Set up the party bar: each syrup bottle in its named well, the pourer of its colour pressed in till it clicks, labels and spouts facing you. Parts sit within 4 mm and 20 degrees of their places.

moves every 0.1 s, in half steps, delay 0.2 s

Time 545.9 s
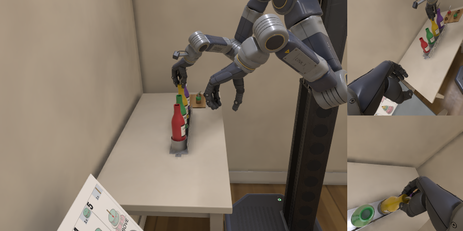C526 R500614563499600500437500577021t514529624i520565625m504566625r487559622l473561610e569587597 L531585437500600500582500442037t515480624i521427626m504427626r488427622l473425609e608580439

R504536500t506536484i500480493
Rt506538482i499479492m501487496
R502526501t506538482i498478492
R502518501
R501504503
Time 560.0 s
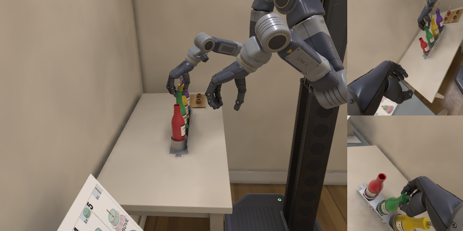C526 R498615539497600499402497483019t516530623i523564625m504566625r487558621l472560609e586593583 L532585437500600500582500442037t515480624i521427626m504427626r488427622l473425609e608580439

R503506504
R503492504
R501484503t504537483
R504480502t504533486i498479492m501487496
R505484503t502525490i499483494m501489496
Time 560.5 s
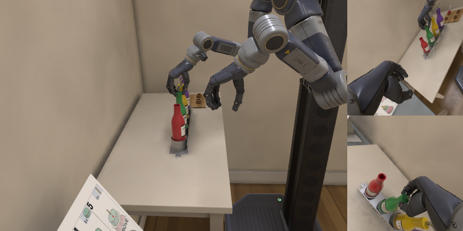C526 R498614539499600500401499483020t515530623i522565626m503567626r487558621l472560609e585593583 L531586437500600500582500443037t515480624i521427626m504427626r488427622l473425609e608580439

Rt502522493i499485495m501490497
Rt502521493m501491497
R502498501i498486496
Rt502524491i498485495m501491497
Rt503529488i499482493m501489496
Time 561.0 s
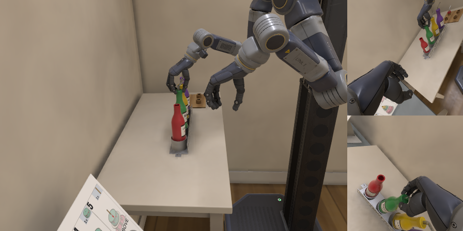C526 R498612539499600500401499483021t515529624i522565626m503566626r487558621l472560609e584593583 L531585437500600500582500442037t515480624i521427626m504427626r488427622l473425609e608580439

Rt504534485i499479492m501487496
R504502502t504536483i498478491m501487495
R502508501t504537483
R502514501t504536484
R502514501t504535484i500478492
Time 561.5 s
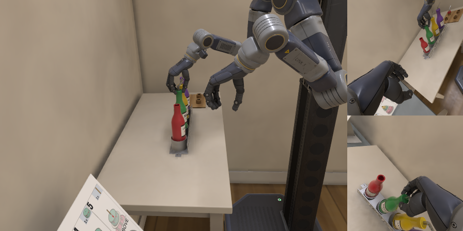C526 R498612539499600500401499483020t516530624i521565626m503566626r487558621l472560609e584593583 L531585437500600500582500442037t515480624i521427626m504427626r488427622l473425609e608580439

R502510501t503533485i500479492
Rt503531487i499480493m502488496
Rt502530488
Rt502529488i498481494
Rt502528489i498482494m501489496
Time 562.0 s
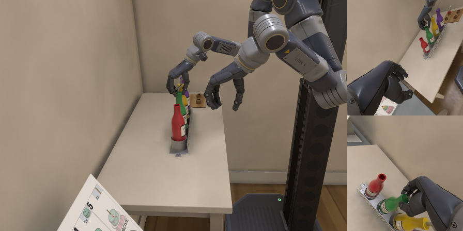C526 R498614539499600500401499483020t516530624i522565626m504566626r487558621l472560609e585593583 L531585437500600500582500442037t515480624i521427626m504427626r488427622l473425609e608580439

Rt501515495i499491497m500494498
Rt500501500i500500499m500499500
R503502504t500499500i500501500m500501500r500502500l500502500
R503500504t500498500i500503500m500503500r500503500l500503500
R503494504t500497500i500504500m500504500r500505500l500505500
R504484502t500492500i500507500m501508500r500511500l500512500
R510464503t500489500i499509500m501509500r500515500l499516500
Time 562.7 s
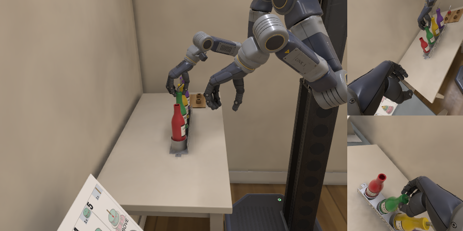C526 R498614539499600500401499483025t516528624i522567626m503568626r487559621l472562609e585593583 L531585437500600500582500442037t515480624i521427626m504427626r488427622l473425609e608580439

R518438504t499492500i499506500m501505500r500512500l500512500
R519426507t499497500r500507500
R513428509499500497500m500499499l501502500
R507444521499498497500
R506468546501494498500
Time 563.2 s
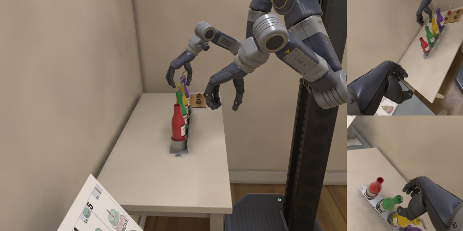C526 R501603540499600500401499483045t515517624i521577626m504577626r487576621l472578610e582592583 L531585437500600500582500442037t515480624i521427626m504427626r488427622l473425609e608580439

R507486571501490498500
R510496592500488500500
R513500605500488500500
R514500607500486500500
R512500606500486500500
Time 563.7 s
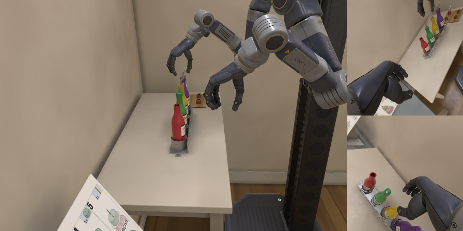C526 R502594551501600500403501478044t515517624i521577626m504576625r487577621l472579610e582592584 L531585437500600500582500442037t515480624i521427626m504427626r488427622l473425609e608580439

R509502607500486500500
R510510606500486500500
R511520604500486500500
R511532599500488500500
R510544597502488501500
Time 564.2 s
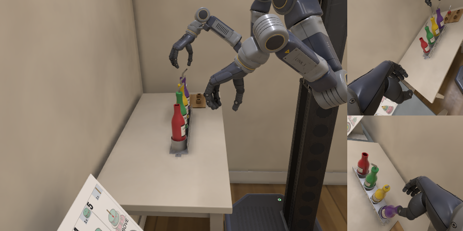C526 R505595583500600499407500464044t515517624i521577626m504576625r487577621l472579610e586593587 L531585437500600500582500442037t515480624i521427626m504427626r488427622l473425609e608580439

R510552592502488501500
R510558588500488500500
R510560588501490498500
R510560588503490499500
R509560585502488501500
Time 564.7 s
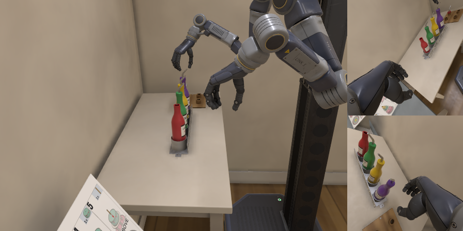C526 R507608608500600499412500453044t515517624i521577626m504576625r487577621l472579610e586593589 L531585437500600500582500442037t515480624i521427626m504427626r488427622l473425609e608580439

R509560585500488500500e484490537
R510560588500490500500
R510560588502490501500
R509556580502488501500
R510552574502490501500
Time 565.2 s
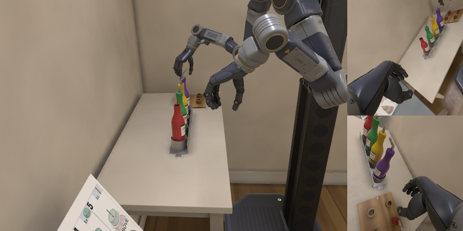C526 R509623630501600499416500445044t515517624i521577626m504576625r487577621l472579610e581590598 L531585437500600500582500442037t515480624i521427626m504427626r488427622l473425609e608580439

R509542558502492501500
R505528538
R504514520500498500500
hold
R502498501
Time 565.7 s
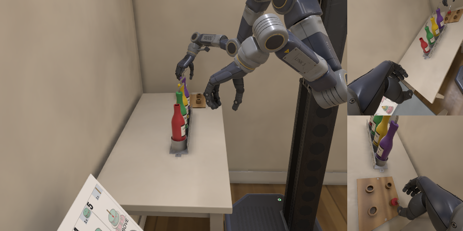C526 R511638650500600500421500438044t515517624i521577626m504576625r487577621l472579610e575585609 L531585437500600500582500442037t515480624i521427626m504427626r488427622l473425609e608580439

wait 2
R503500499
hold
R504500497
R502500496
hold
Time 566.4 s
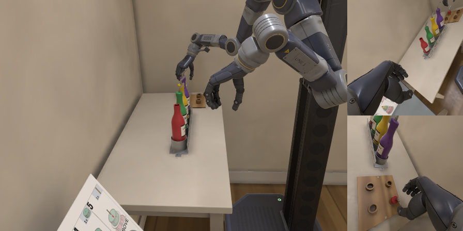C526 R511638651501600500422500438044t515517624i521577626m504576625r487577621l472579610e575585610 L531585437500600500582500442037t515480624i521427626m504427626r488427622l473425609e608580439

hold
hold
R503510499
R503524499502500501500
R499542497
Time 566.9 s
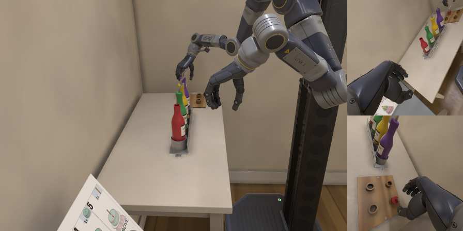C526 R511639650501600500422500438044t515517624i521577626m504576625r487577621l472579610e575585610 L531585437500600500582500442037t515480624i521427626m504427626r488427622l473425609e608580439

R496556496
R490560493
R489556490
R492542494
R499528497
